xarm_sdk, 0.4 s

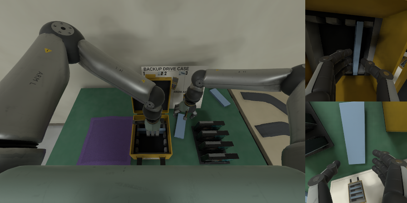R 466 -201 862, 1 -1 -100, 28 96 0, 81, tips 0 -50 145, 23 48 146, 0 49 147, -23 49 146. L 364 -1 898, 7 0 -100, 100 1 7, 22, tips 0 21 145, 23 -19 147, 0 -19 146, -23 -19 147. Base. Head 0 55. Camera 128 -1 1504, 57 0 -82, 0 -100 0
right.set_servo_cartesian([466.4, -201.3, 862.2, -179.7, 0.8, 164.0])
right.set_gripper_position(547)
right.move_thumb(0.0, -50.0, 145.1)
right.move_index(23.0, 48.4, 146.5)
right.move_middle(0.0, 48.9, 146.5)
right.move_ring(-23.0, 48.8, 146.5)
left.set_servo_cartesian([363.5, -1.4, 897.5, 176.0, 0.2, 90.5])
left.set_gripper_position(148)
left.move_thumb(0.0, 20.8, 144.9)
left.move_index(23.0, -19.2, 146.9)
left.move_middle(0.0, -18.9, 146.3)
left.move_ring(-23.0, -19.1, 146.8)
base.move(0.0, 0.0, 0.0)
head.move(0.0, 55.0)

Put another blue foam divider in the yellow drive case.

right.set_servo_cartesian([466.1, -201.5, 862.3, -179.7, 0.8, 164.0])
right.set_gripper_position(551)
right.move_thumb(0.0, -50.2, 145.1)
right.move_index(23.0, 48.7, 146.4)
right.move_middle(0.0, 49.2, 146.5)
right.move_ring(-23.0, 49.2, 146.5)
left.set_servo_cartesian([355.2, -1.9, 954.4, 176.0, 0.1, 90.5])
left.set_gripper_position(146)
left.move_thumb(0.0, 20.7, 145.0)
left.move_index(23.0, -19.0, 147.0)
left.move_middle(0.0, -18.4, 146.2)
left.move_ring(-23.0, -18.6, 146.9)
base.move(0.0, -0.1, 0.0)
